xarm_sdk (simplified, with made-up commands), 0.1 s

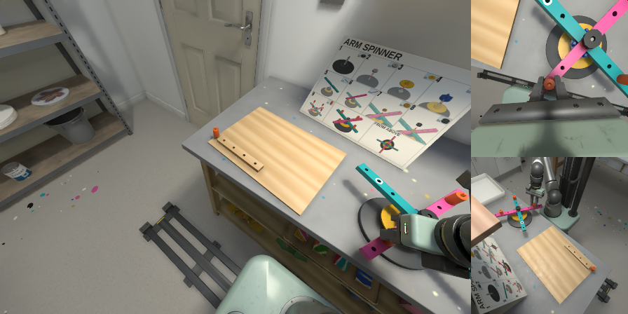R 264 -2 110, 27 10 -96, 34 -94 0, 20. Base. Camera -8 196 491, 49 38 -78, 61 -79 0
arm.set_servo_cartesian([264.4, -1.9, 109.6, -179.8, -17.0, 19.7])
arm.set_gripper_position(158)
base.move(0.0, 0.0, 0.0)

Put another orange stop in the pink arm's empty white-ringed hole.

arm.set_servo_cartesian([264.3, -1.9, 110.6, -179.8, -17.1, 19.7])
arm.set_gripper_position(281)
base.move(0.0, -0.1, 0.0)
